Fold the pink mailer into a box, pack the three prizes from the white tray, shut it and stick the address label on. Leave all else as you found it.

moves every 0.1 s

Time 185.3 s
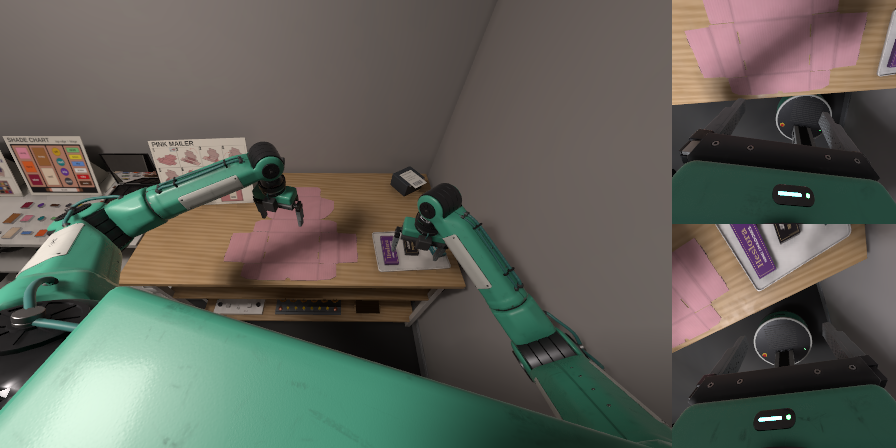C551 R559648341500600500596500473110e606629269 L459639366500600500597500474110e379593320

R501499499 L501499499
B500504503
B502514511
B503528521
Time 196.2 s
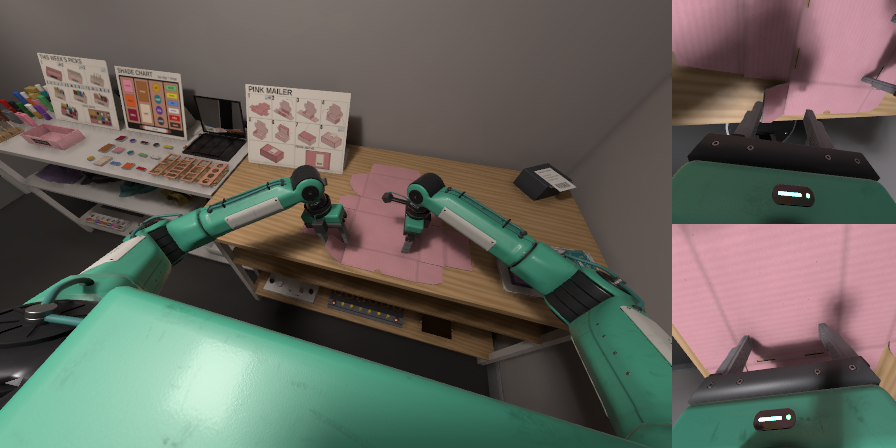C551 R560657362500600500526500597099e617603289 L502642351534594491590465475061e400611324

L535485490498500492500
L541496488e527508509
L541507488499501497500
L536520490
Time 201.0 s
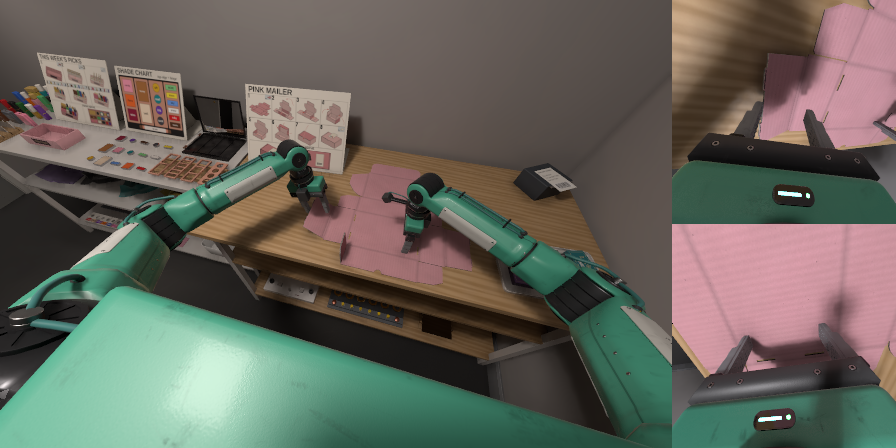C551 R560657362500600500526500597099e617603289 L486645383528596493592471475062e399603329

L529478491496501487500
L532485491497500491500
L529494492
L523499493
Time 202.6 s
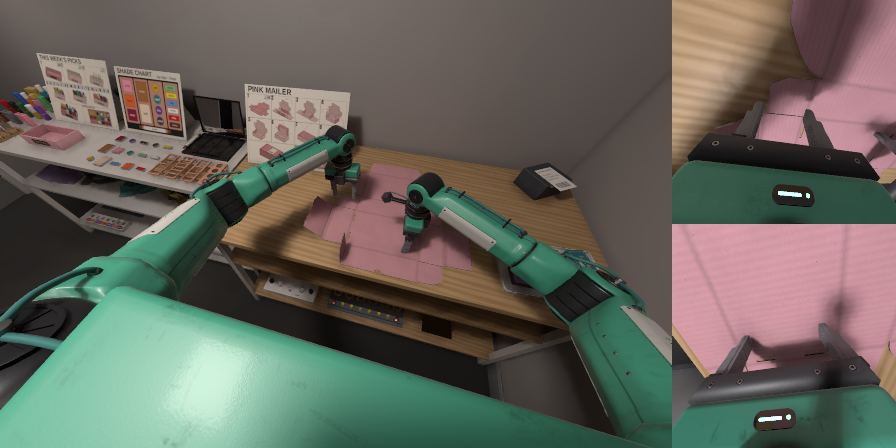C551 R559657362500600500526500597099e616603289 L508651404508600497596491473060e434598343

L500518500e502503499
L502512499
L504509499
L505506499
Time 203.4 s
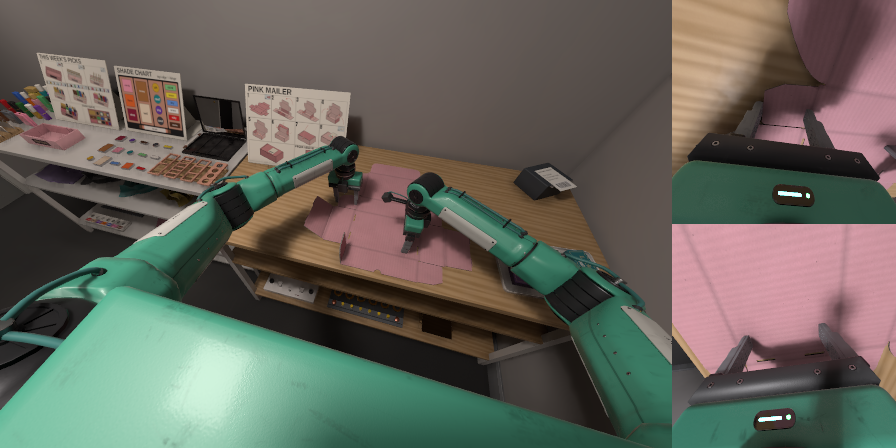C551 R559657362500600500526500597099e617603289 L511657403507600498596492474061e437599343

L506489498499500495500
L506484498498500491500
L509480497496501487500
L512477496495501485500
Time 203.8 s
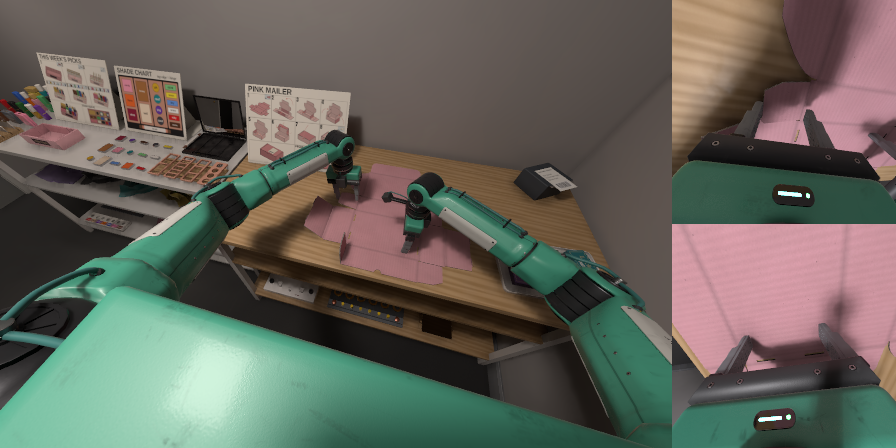C551 R559657362500600500526500596099e617603289 L512651403518598496595481474061e434599343

L517475495495500484500
L522475493496500484500
L529479491497501487500
L534485489497501492500
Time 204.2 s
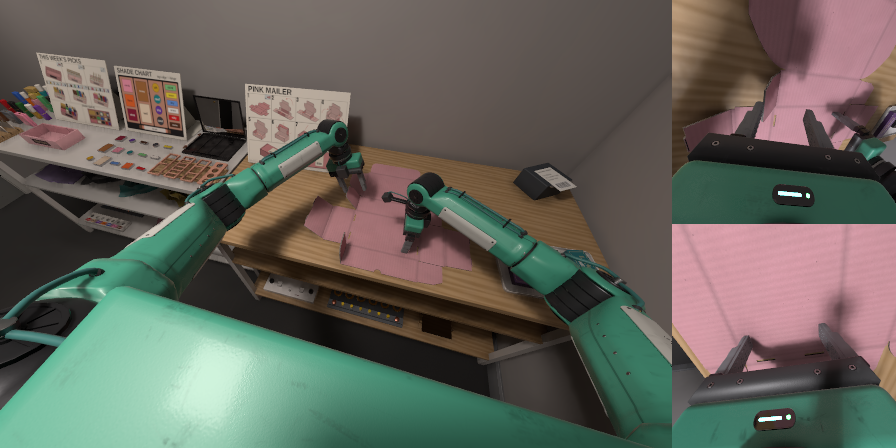C551 R560657362500600500526500597099e617603289 L519639401537592491589461475060e433599343

L539496488
L540506488499500498500
L535519490
L527528492e521507496
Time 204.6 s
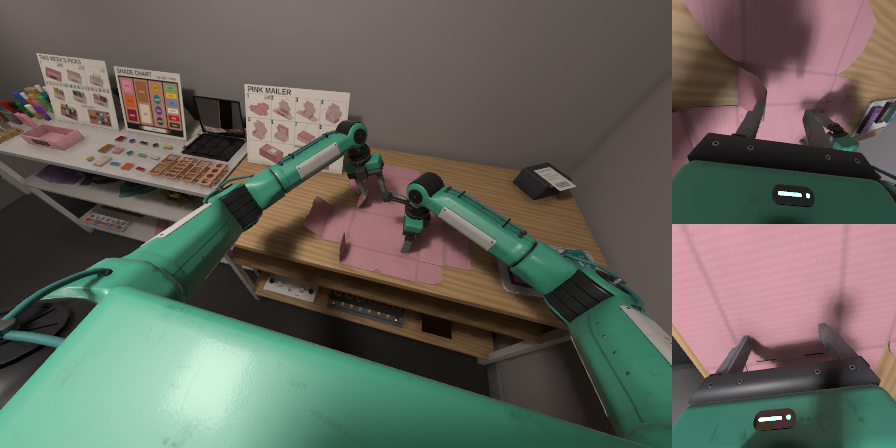C551 R559657362500600500526500597099e616603289 L535640397540591489588458476060e443601343

L517527495
L509522497
L503518499
L501511500
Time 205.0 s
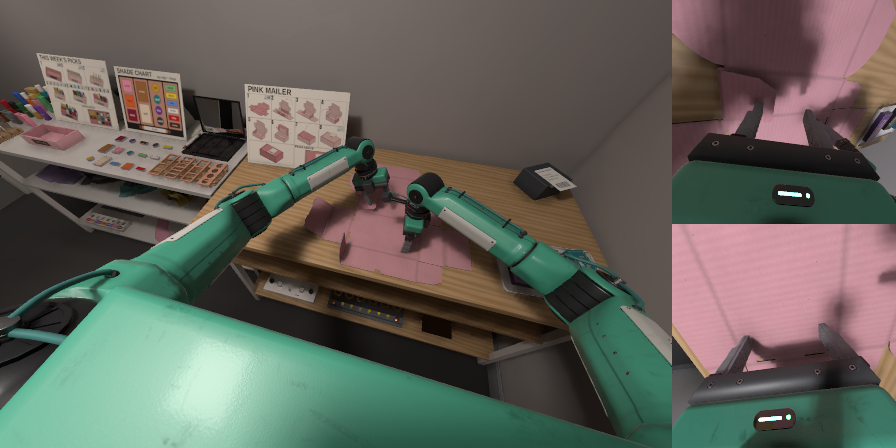C551 R559657362500600500526500596099e616603289 L540650395541591489587458476060e447604341

L501506500
L501504500
hold
L500501500
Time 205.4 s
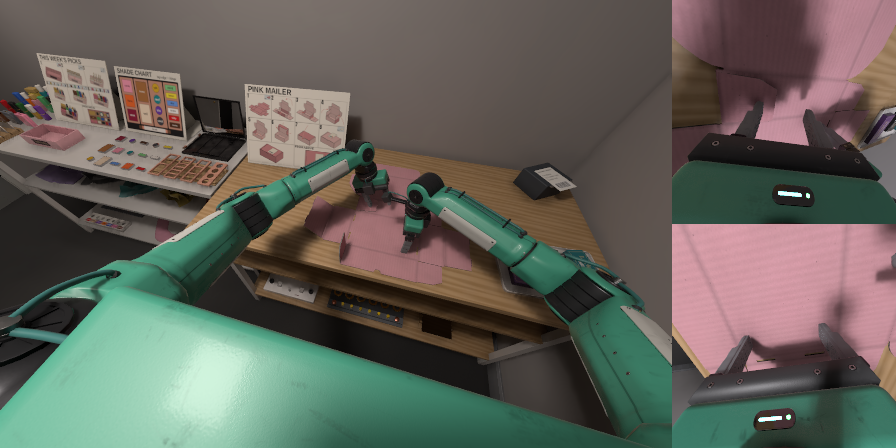C551 R559657362500600500526500596099e616603289 L540652395541591489587458476060e448604340

hold
hold
L498491501501500503500
L495480501501500506500
L492469493502500508500
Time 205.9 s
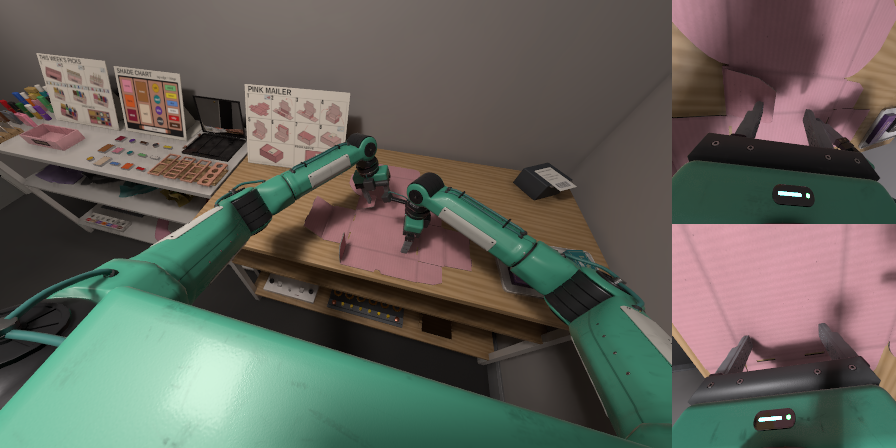C551 R559657362500600500526500596099e616603289 L538646395535593490590464475060e448602341

R500511498 L488466484503502509500
R501495497499502500500 L488477481505514508500
R502478494499506501495 L489491482505528505500
R506474488500516501500 L490497482506534504500e495491504
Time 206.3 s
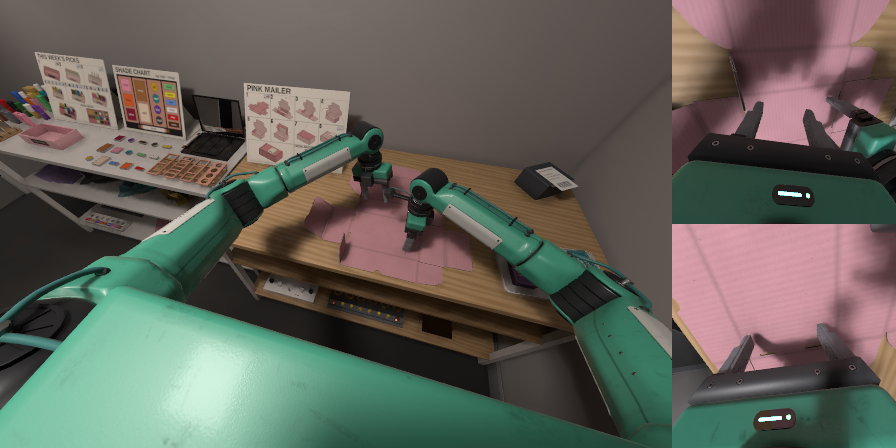C551 R560652359499600500533501594094e617602287 L533638386523597490582475449060e443597342

R509483480499525501493 L490496482506534504500e495490504
R511493476499531502500 L490497482506534504500e497491504
R511498476499533502493 L490500483506534504504
R512500476498534502500 L490501485506534504500
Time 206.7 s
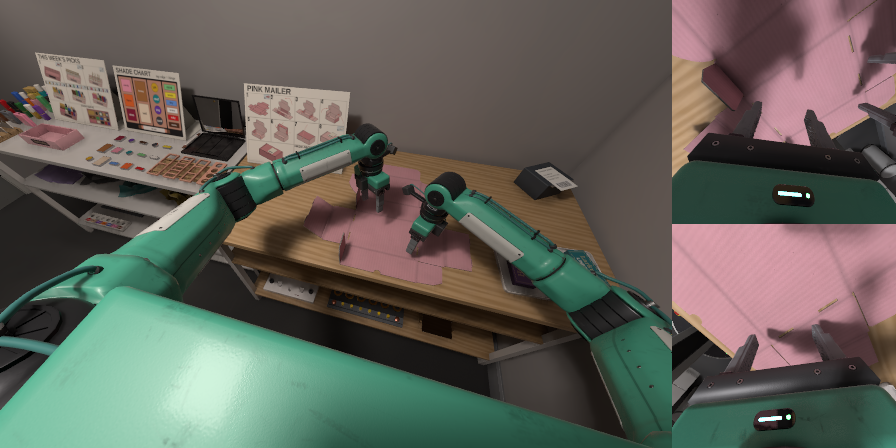C551 R564649350496600500572503569080e624605280 L529637379512599491546486412064e439594344

R512500476498534502493e513509478 L491504485506534503510
R512500476498534501500e512508478 L491510485506533503500
R512500476498534501494e511509476 L490518484506534504526
R511500476499534502500 L490532485506534504500
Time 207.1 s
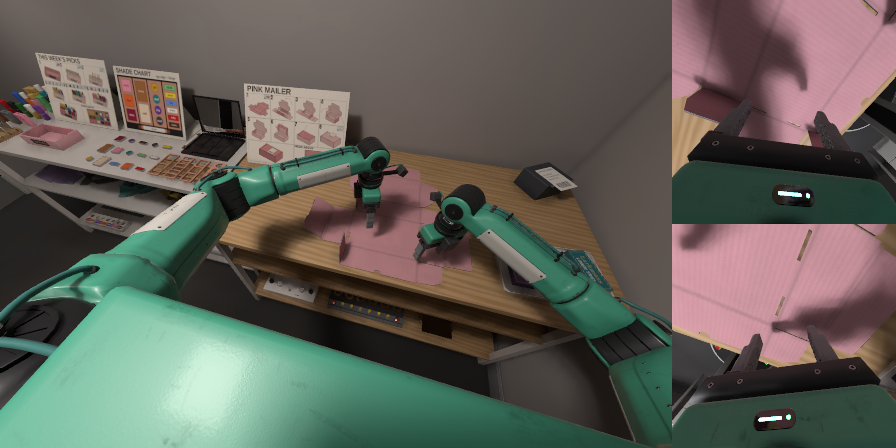C551 R570649339493600500597506523067e629610269 L525644373503600496496496400100e436593345

R511500476499534502493 L492542486506531503500
R512500476498533502500 L495534491503519502500
R511500478498532501500 L497520497
R507500486499520501500 L499512499
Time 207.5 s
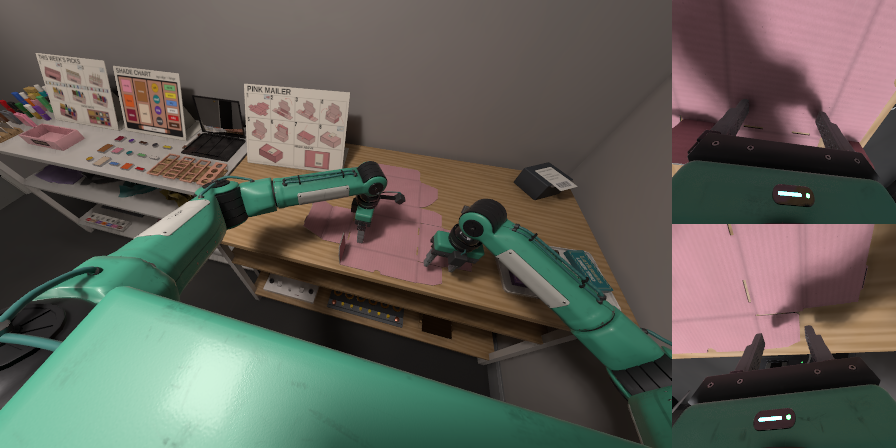C551 R575649330491600502597509476060e634613257 L523657370500600500473500404100e435598343

L499511499
L500511500
L499515499500500500500
hold
